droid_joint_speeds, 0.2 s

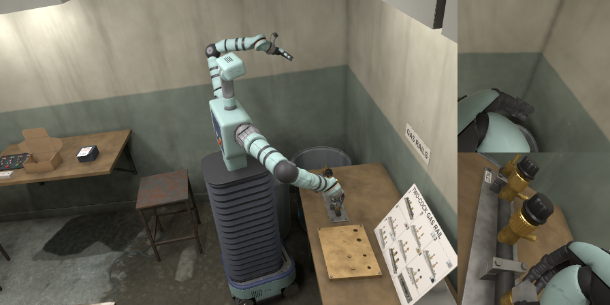R joints 25 91 -62 102 116 -20 -34, 368 -420 58, -1 0 -100, 82 57 -1, 18, tips 12 23 104, 18 54 105, 3 53 105. L joints 8 145 25 111 -82 65 -59, 426 237 598, 65 -54 -53, -41 -84 36, 81, tips 13 10 103, 18 -89 104, 3 -89 105. Torso joints 376. Base. Camera -292 -1665 1287, 12 84 -53, 96 -24 -16

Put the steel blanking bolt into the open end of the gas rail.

[0.32, 0.13, -0.54, 0.34, -3.22, 0.48, 3.63, 0.96, 0.000, 0.000, 0.000, 0.000, 0.000, 0.000, 0.000, 0.000, 0.000, 0.01, 0.00, 0.00, 0.01, 0.00, 0.01, 0.00, 0.00, 0.000, 0.000, 0.000, 0.000, 0.000, 0.000, 0.000, 0.000, 0.000, 0.000, 0.000, 0.000, 0.00]
